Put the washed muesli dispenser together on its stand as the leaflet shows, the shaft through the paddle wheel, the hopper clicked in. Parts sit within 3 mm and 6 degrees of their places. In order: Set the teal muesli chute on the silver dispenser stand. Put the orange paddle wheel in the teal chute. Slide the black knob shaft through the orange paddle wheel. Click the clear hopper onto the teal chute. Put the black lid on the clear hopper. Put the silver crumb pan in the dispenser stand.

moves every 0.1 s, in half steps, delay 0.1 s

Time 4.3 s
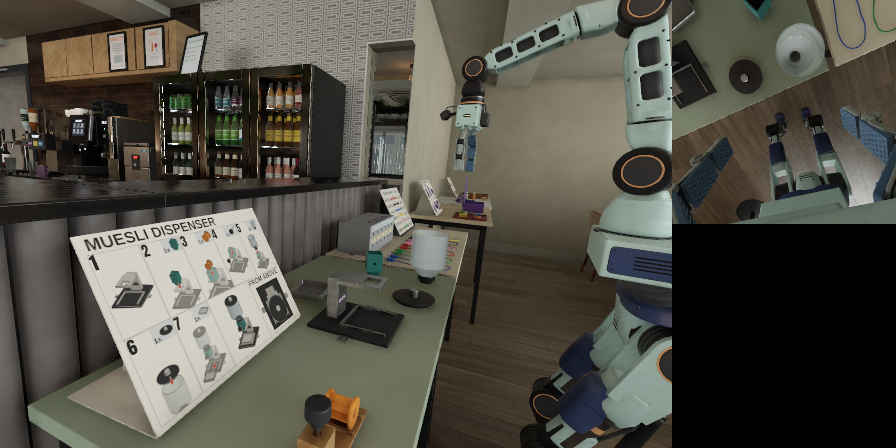C510 R596498498500600500554500584138e668404452

hold
B504502500
B514508500
B528516500
B540522500
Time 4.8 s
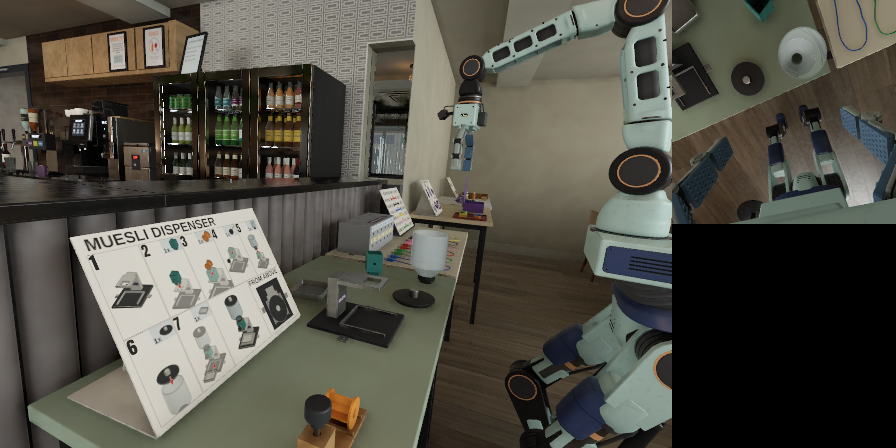C510 R592498498499600500554500584138e665404452

B547525499
B549526499
B545525500
B537521500
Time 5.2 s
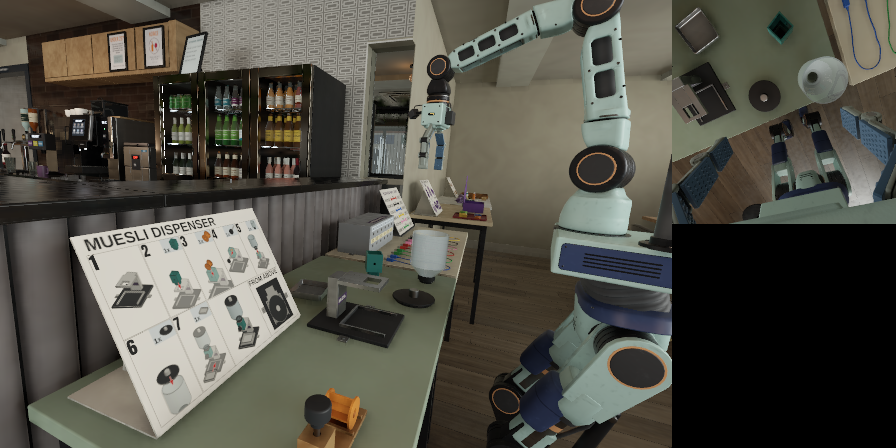C510 R569498500500600500554500584138e643404454

B526515500
B512507500
hold
hold
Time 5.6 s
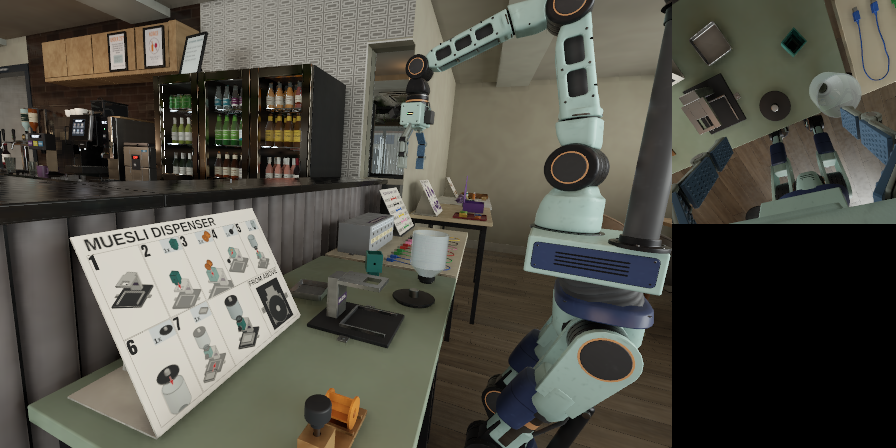C510 R557498500500600500554500584138e629404455

hold
hold
hold
hold
R494510510500502500500
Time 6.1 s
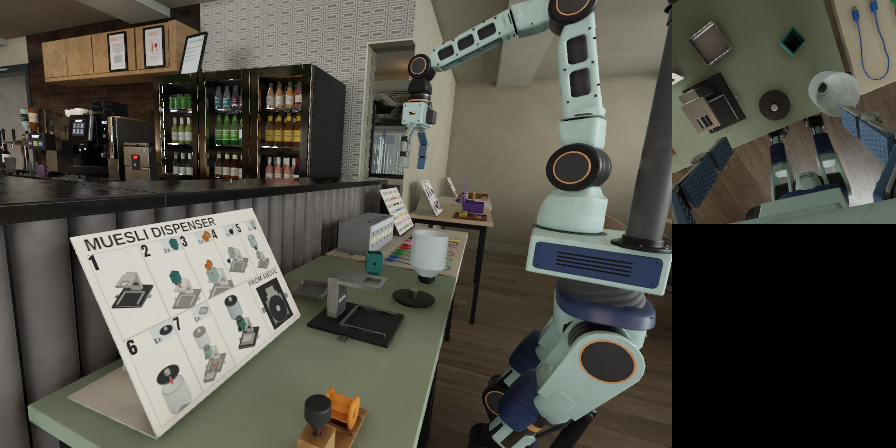C510 R558498500500600500554500584138e630404455

R487522520500506500500
R479538535500518500500
R472552547500528500500
R468560553500534500500
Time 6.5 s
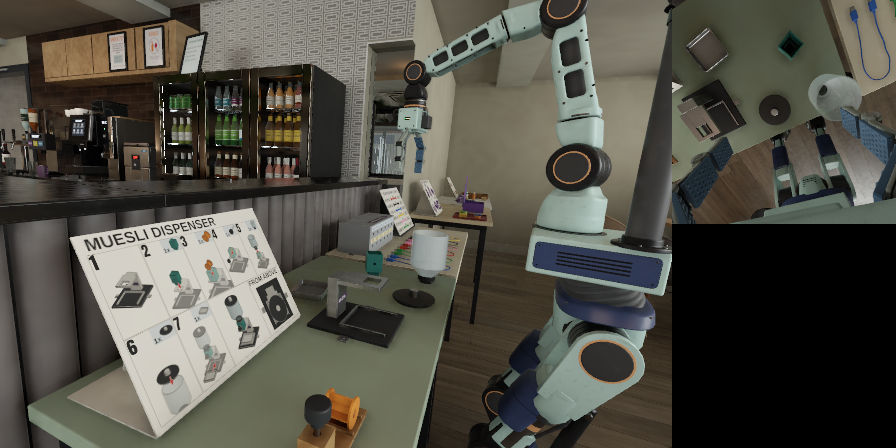C510 R556503505500600500560500580138e626405459

R466566553500538500500
R468568551502538500500
R470570549502538502460
R472572547502538502460
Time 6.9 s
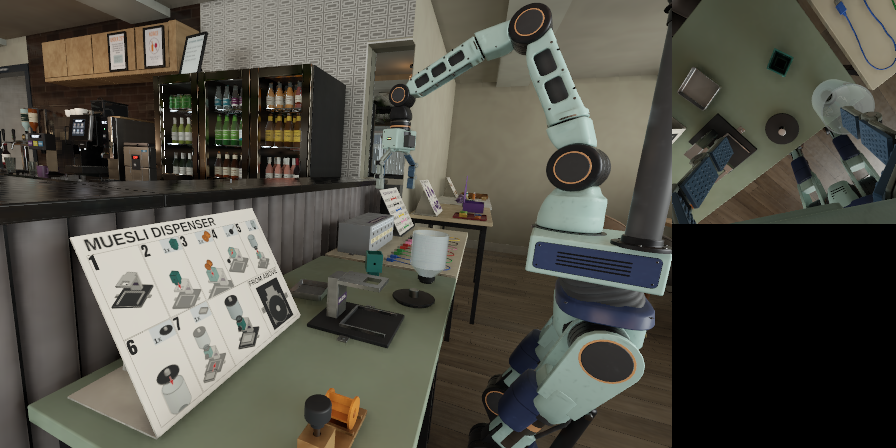C510 R549517516501600500579500561138e615411472

R474574545502538502460
R473576541502538502460
R475578537502538502464
R479582531500538502500
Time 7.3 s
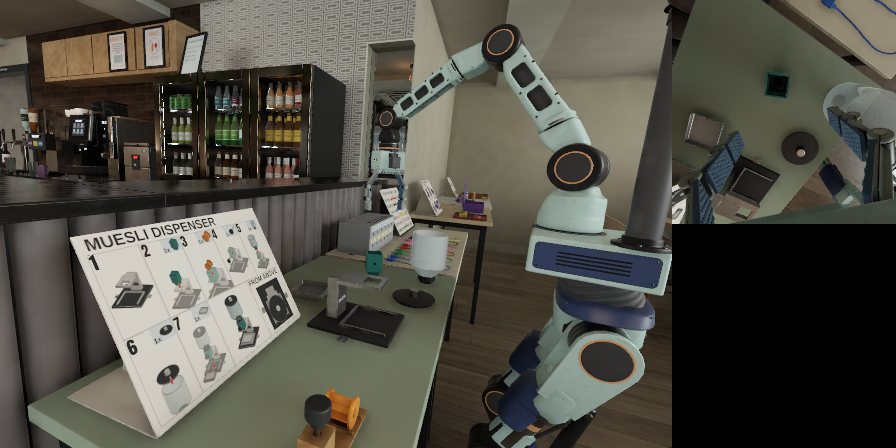C510 R543533526500600500593500536106e604419481

R481584527500538502500
R487586522502534500500
R490582514502528500500
R494562506502518502500
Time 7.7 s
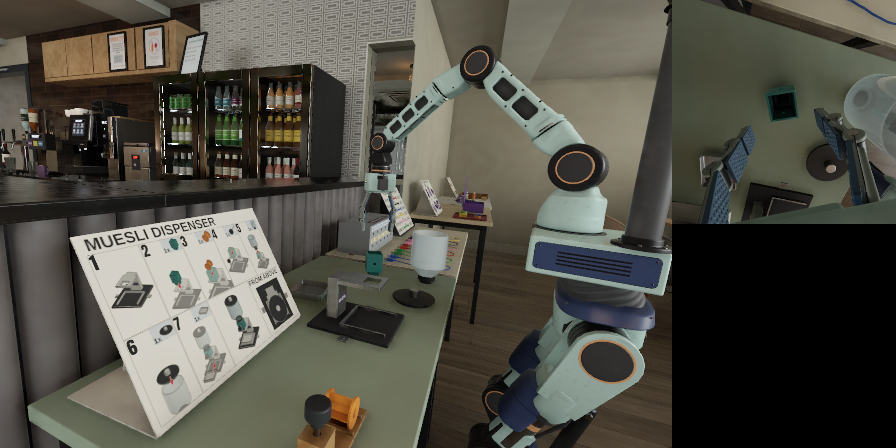C510 R539552532501600499600499509084e594430488

R500542502
R502518498
R500506498
hold
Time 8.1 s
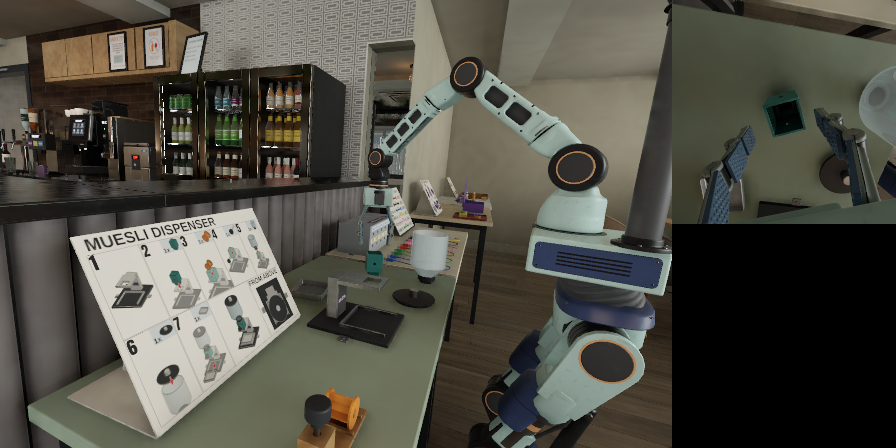C510 R538561533500600500600500501084e591435490

hold
R502514500
R502530502500502500500
R502546502
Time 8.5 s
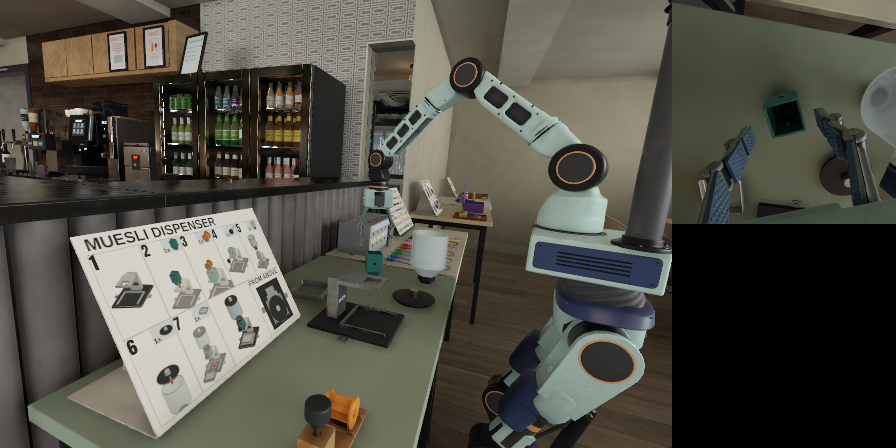C510 R539564532500600500600500501084e590435491

R500552500
R502544500
R500526500
R500512500
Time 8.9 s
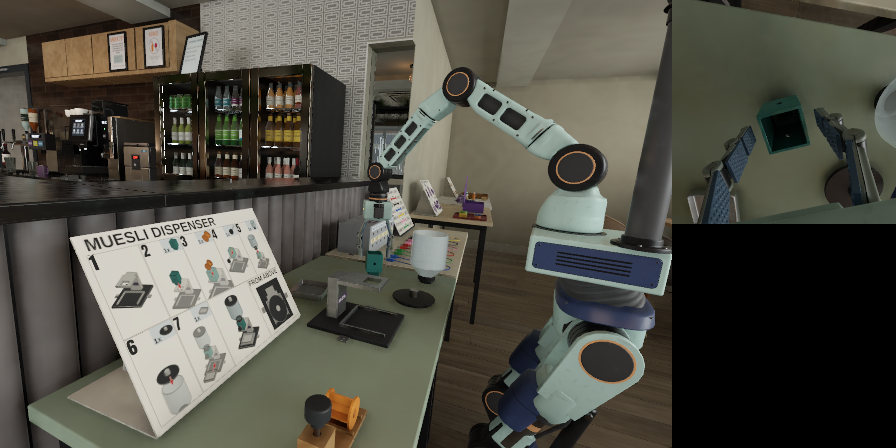C510 R539573533500600500600500500084e587440493

R500504500
hold
R500498500500500500460
R500500500500500500460
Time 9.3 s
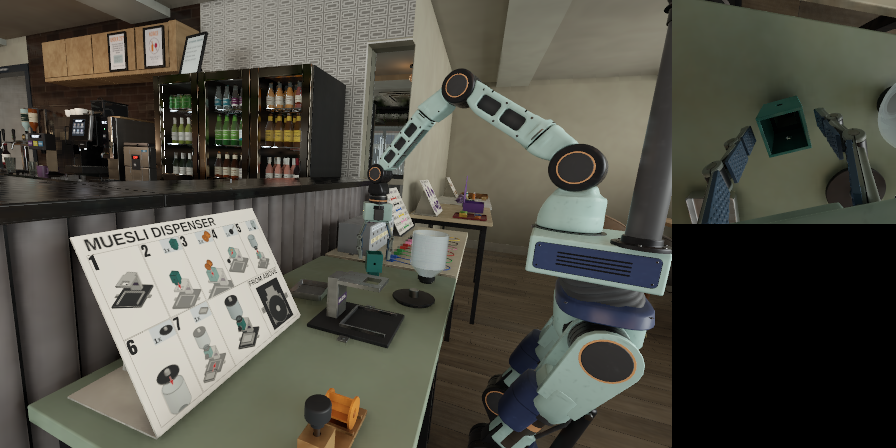C510 R539574533500600500600500500084e587441494

R500502500500500500460
R500502500500500500467
R500500500
hold
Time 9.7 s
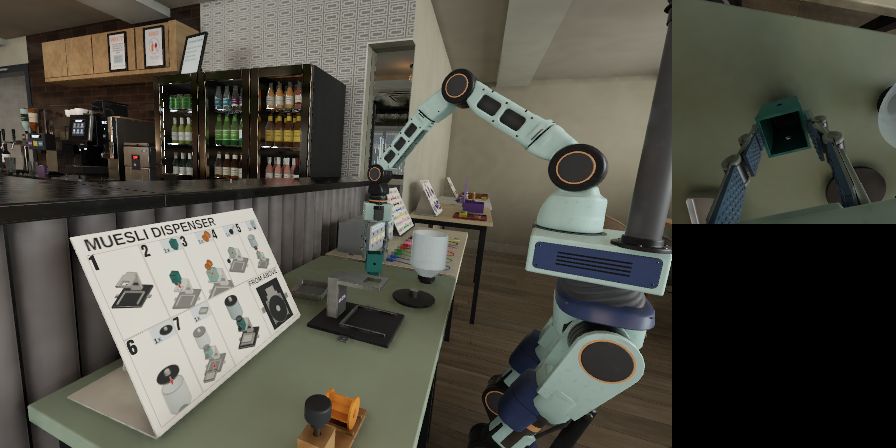C510 R539574533500600500600500500054e587441494

hold
hold
R500484500
R500468498500498500500
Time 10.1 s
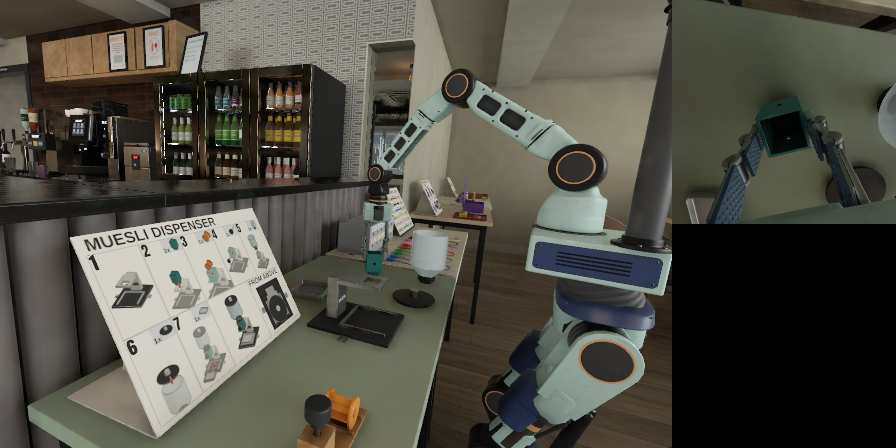C510 R539574533500600500600500500054e587441494

R497444484500494500500
R495428466500486500500
R492426438500474498500e527448463
R489434418500466498500e527450457
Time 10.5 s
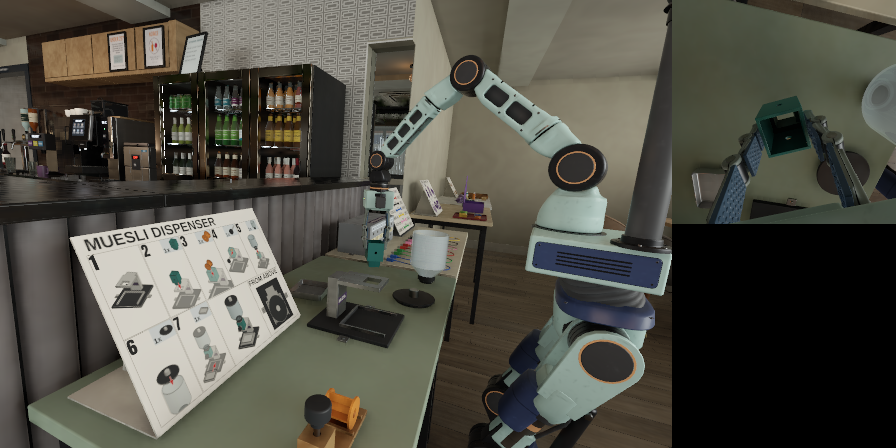C510 R538561528499600501600501508054e590434489

R487444406498464498500
R485452400498462500500
R487458398500462500500
R486462396498462500500
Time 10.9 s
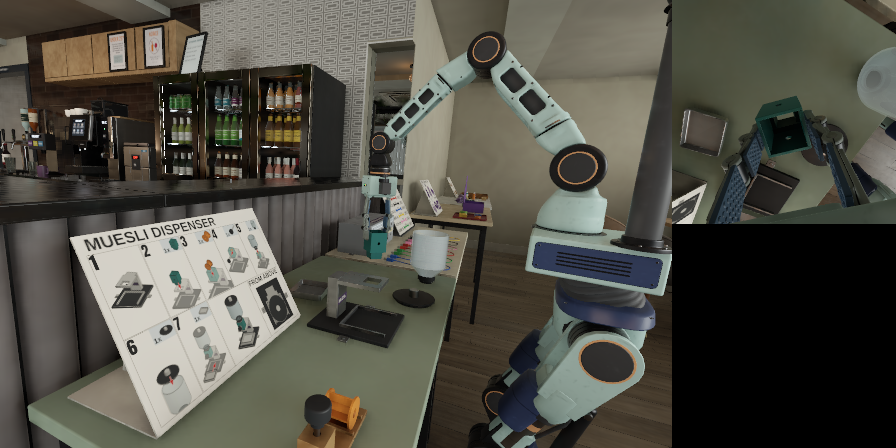C510 R535550507499600501594500535054e596424479

R484466394498462498500
R484470396500462498500
R484472392500462500500
R486474392498464500500
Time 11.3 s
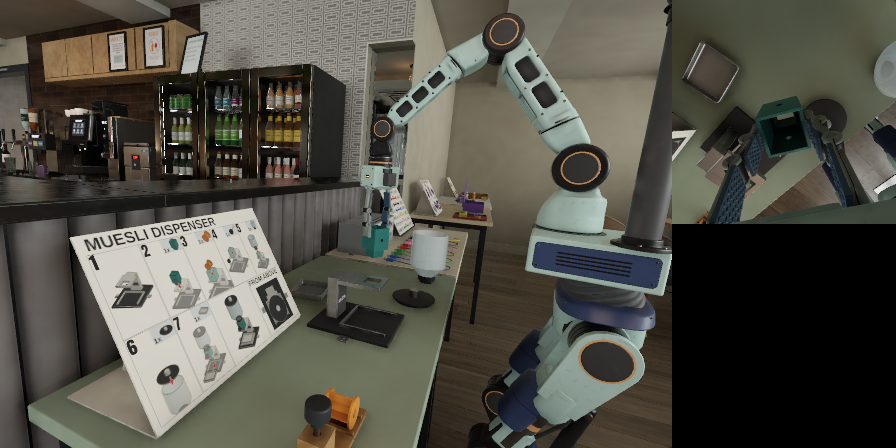C510 R532542484500600501580500561054e599418469

R484476394498464498500
R484480392498462498500
R484484390498462500500
R484490390500462500500
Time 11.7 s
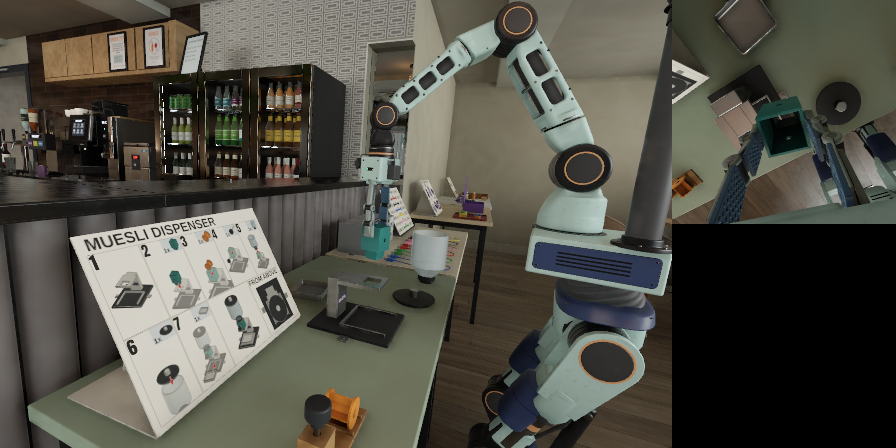C510 R529537460500600500559500580054e599415461

R485504400500468500500
R487518410498476500500
R492528446498486502500
R497528482
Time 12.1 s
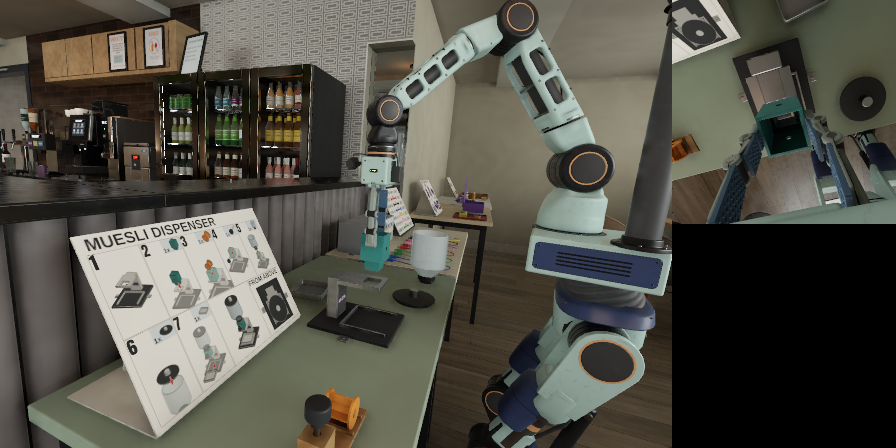C510 R526539440500600500541500591054e596416455

R500518500498500500500
hold
R500500500
hold
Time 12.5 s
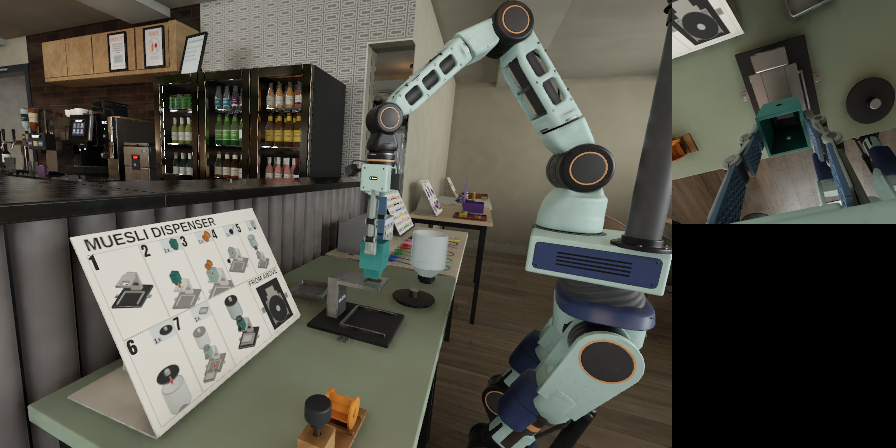C510 R526543439500600500540500592054e593418455

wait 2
R500502500
R500506498
R500508498502500500500
R500508498
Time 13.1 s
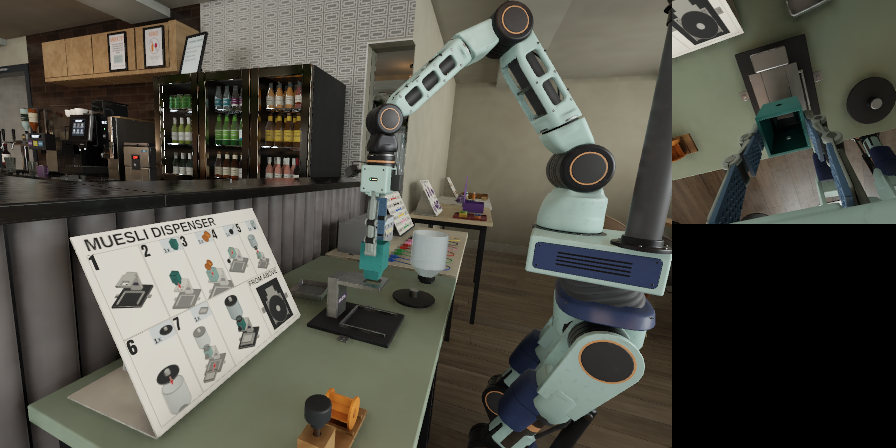C510 R526543439500600500540500592054e593418454

R500512498
R498518500
R498524500
R500528500
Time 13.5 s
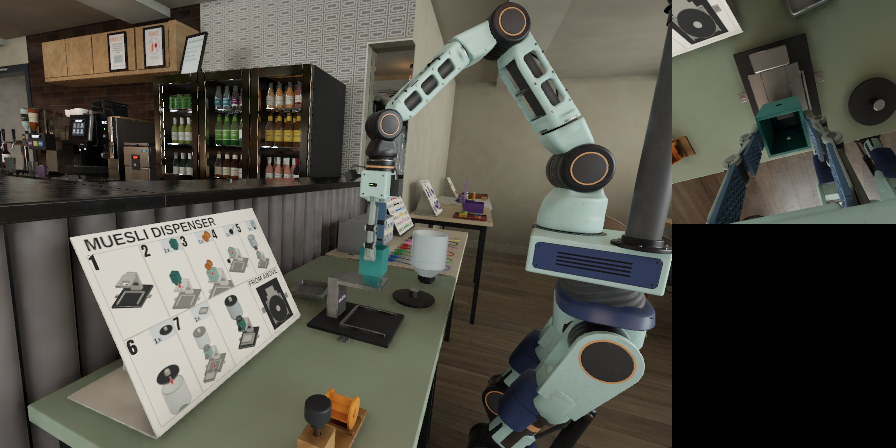C510 R526547438500600501540499592054e591419454

R502524500
R500516500
R500508500
hold
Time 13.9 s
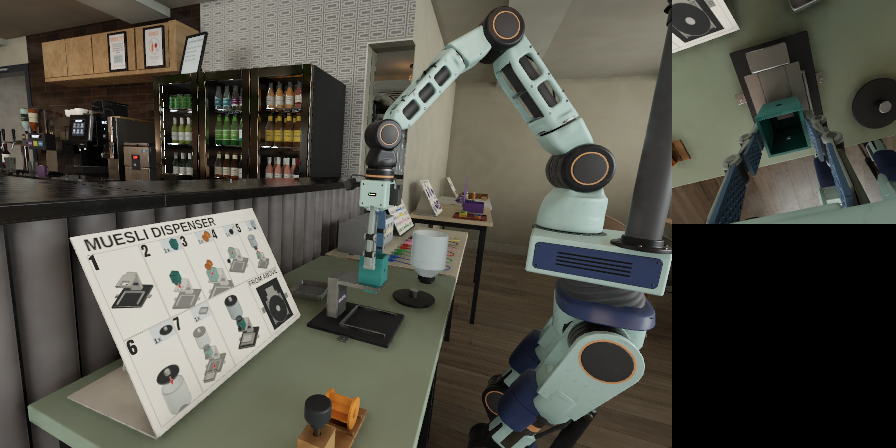C510 R526551438500600501540499592054e588421454

hold
R500500500500500500516
R500498500
R500486500
R500470498
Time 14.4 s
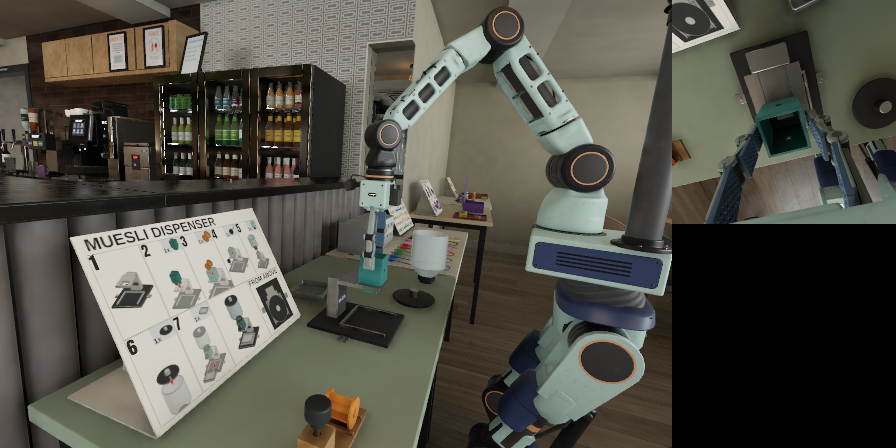C510 R526551439500600500540500592068e588421454

R500450496
R498436490
R491436462e522484489
R484446429e503494480
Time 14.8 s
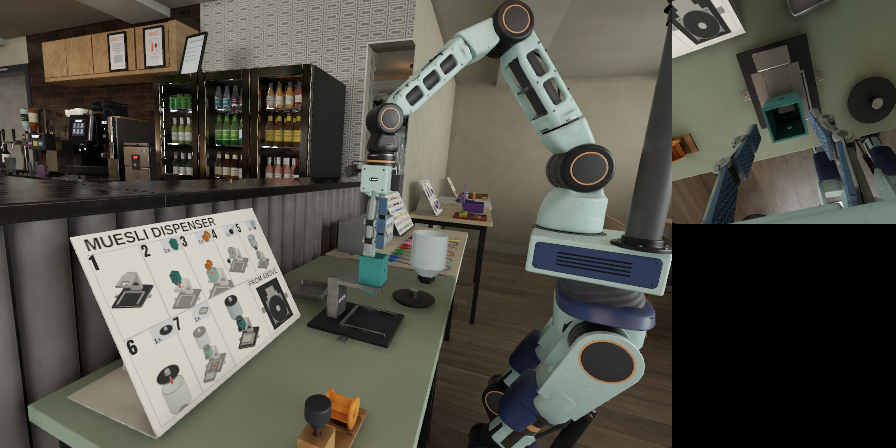C510 R526541437500600500540500592070e594417453

R477470407
R474494397
R472512395
R474520395
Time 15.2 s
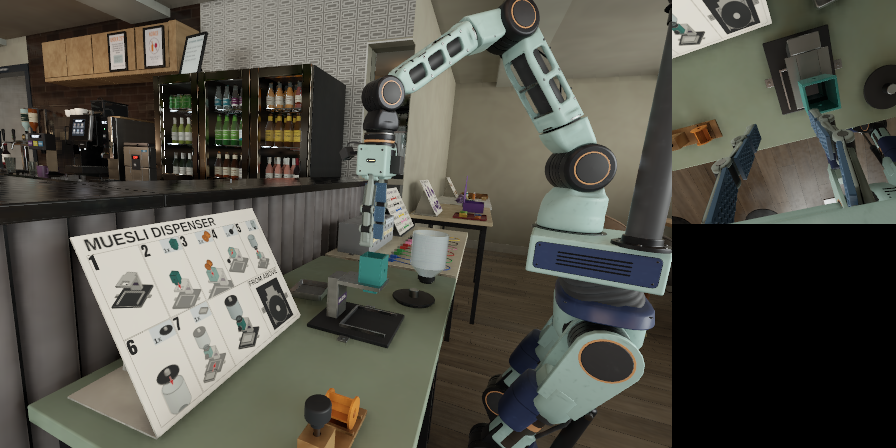C510 R521534419500600501540499592070e591418447

R474528397
R474532397498498502460
R475538399498498502460
R477542403498500502460
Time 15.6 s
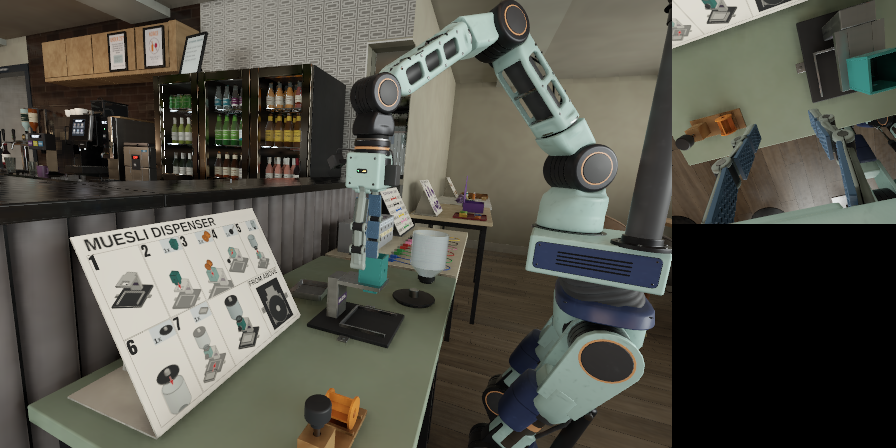C510 R516539396501600501540499592068e581427436

R477548405500500502461
R477550407
R477558407498500502500
R479564415
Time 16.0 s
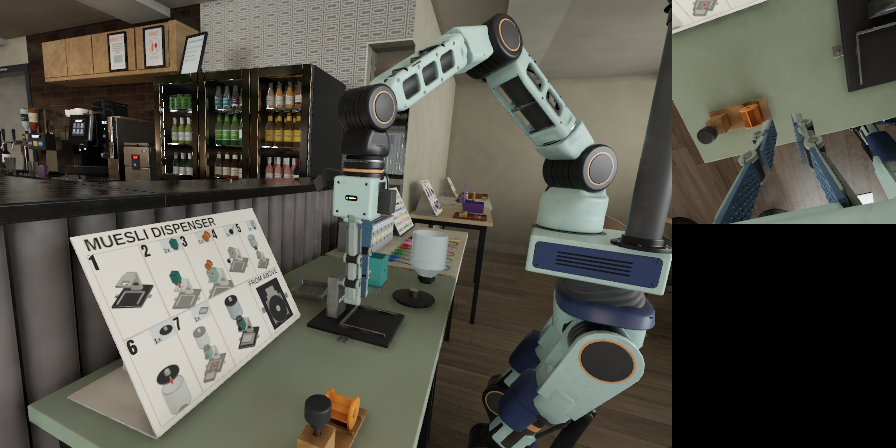C510 R511549375501600501539499592019e572439423

R482572431
R484574447
R491560470
R496540488
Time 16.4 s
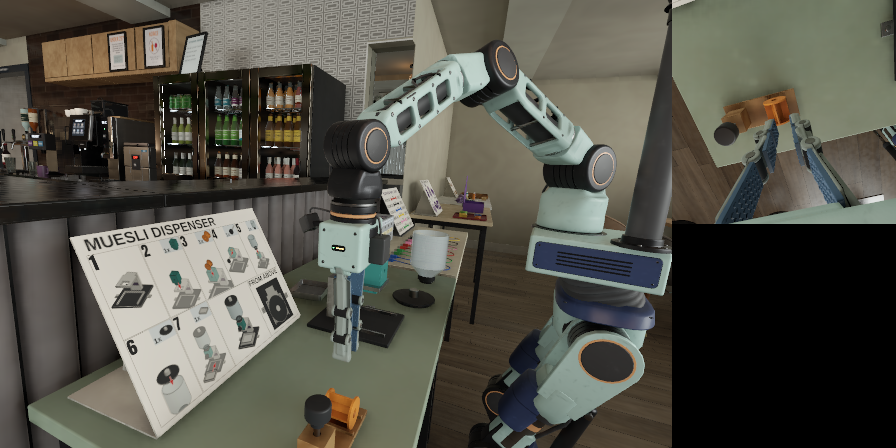C510 R507564360501600501540499592020e567456411

R498518500
hold
hold
hold
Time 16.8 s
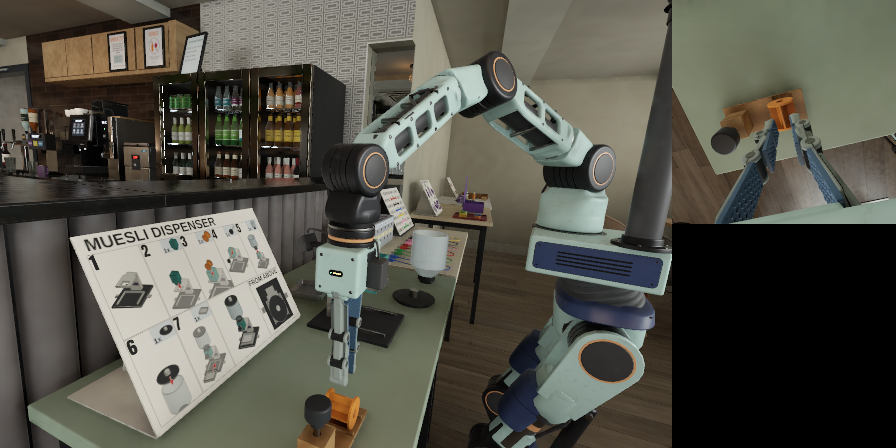C510 R507570358500600500540500592020e566459409

R500508498502500500500
R500514496506500498500
R498520494508502496500
R498524496506502496500
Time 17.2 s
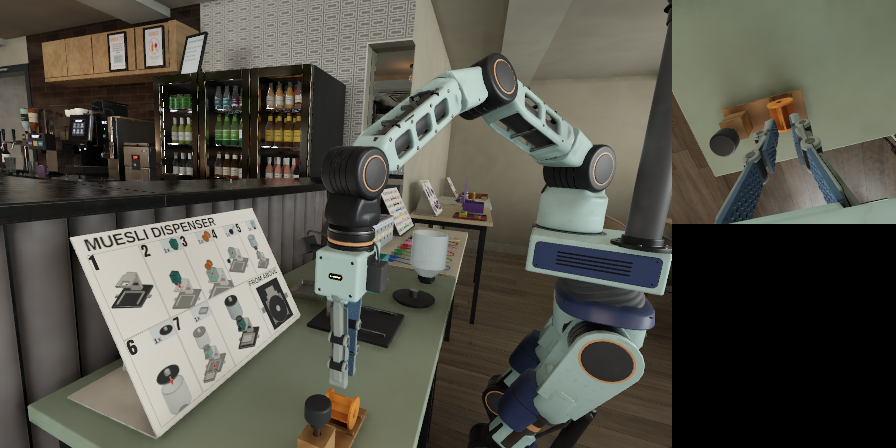C510 R507571358500600502540498592020e566461408

R500528498504500498500
R500530500
R500530500
R500522500
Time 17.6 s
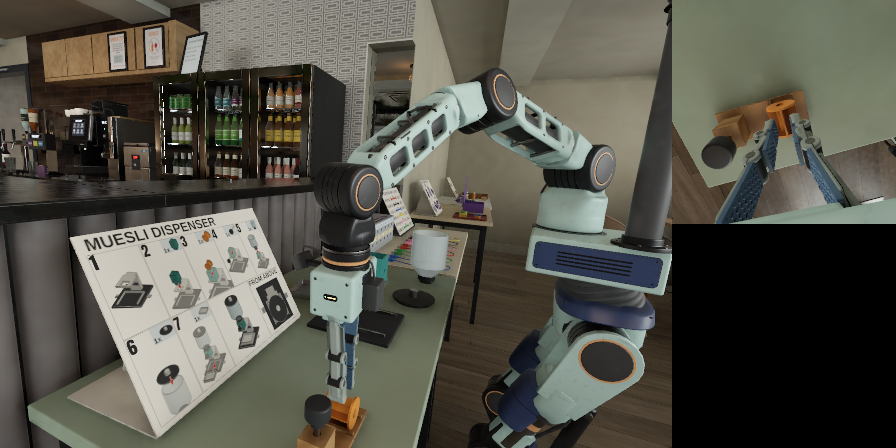C510 R507577357503600506540494591020e565468405

hold
R500502502
hold
R500500500500500500480
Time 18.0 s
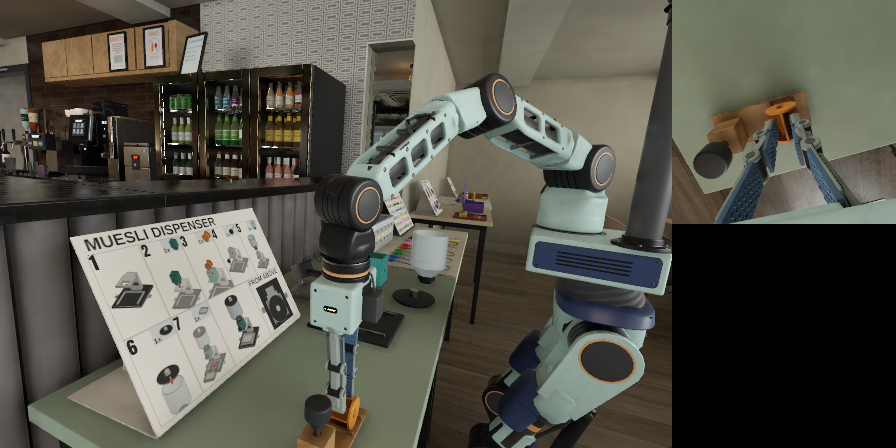C510 R507580357502600505540494591020e564470404

R500500500
hold
hold
hold
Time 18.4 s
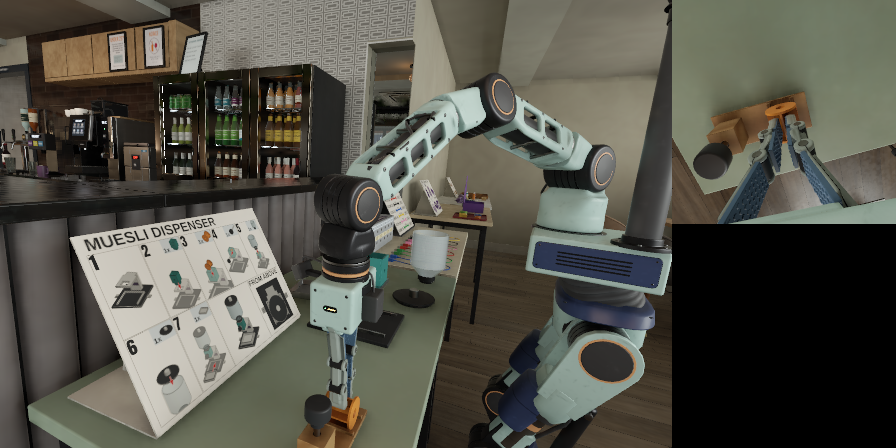C510 R507580357502600506540494591003e564469404

hold
hold
hold
R500486500e498494506
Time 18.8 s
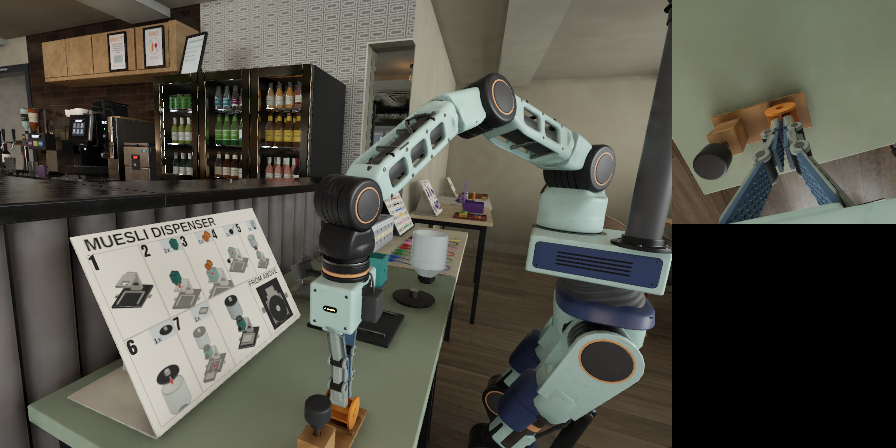C510 R507580357502600505540494591002e564470404

R500470500e500484510
R500448504
R504434510
R509422528
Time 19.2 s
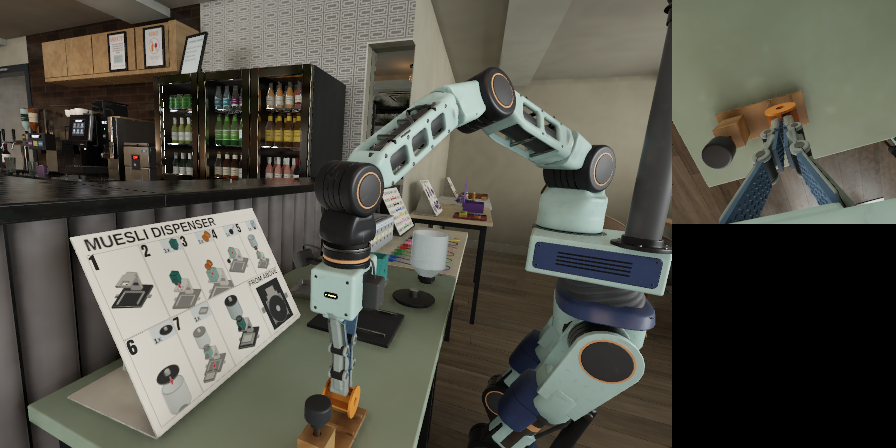C510 R507574358502600505540494591002e565466406

R512416548500500500500
R514416566498500500500
R519424573
R521432575
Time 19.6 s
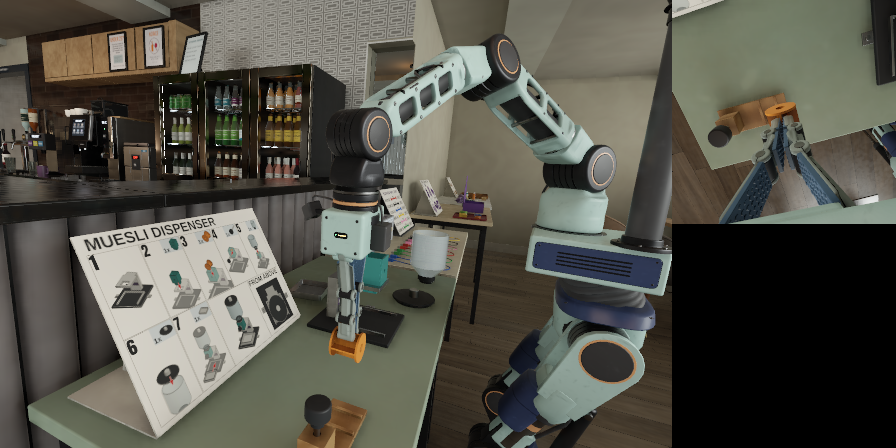C510 R509556367501600504540496592002e569448415

R521436579500500498500
R521438585
R521442587498500498500
R523446589
